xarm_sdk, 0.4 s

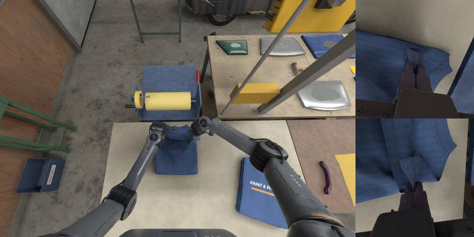R 454 -112 59, 8 0 -100, 100 1 8, 4. L 455 105 59, 8 0 -100, 100 2 8, 7. Base. Head 0 69. Camera 216 0 980, 36 0 -93, 0 -100 0
right.set_servo_cartesian([454.2, -112.2, 59.4, 175.2, 0.1, 90.8])
right.set_gripper_position(36)
left.set_servo_cartesian([454.6, 104.6, 59.3, 175.4, -0.2, 90.9])
left.set_gripper_position(61)
base.move(0.0, 0.0, 0.0)
head.move(0.0, 68.8)

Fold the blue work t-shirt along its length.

right.set_servo_cartesian([463.3, -112.1, 39.5, 177.4, 0.1, 90.8])
right.set_gripper_position(0)
left.set_servo_cartesian([464.0, 104.1, 39.7, 177.5, -0.3, 90.8])
left.set_gripper_position(59)
base.move(0.2, 0.0, 0.0)
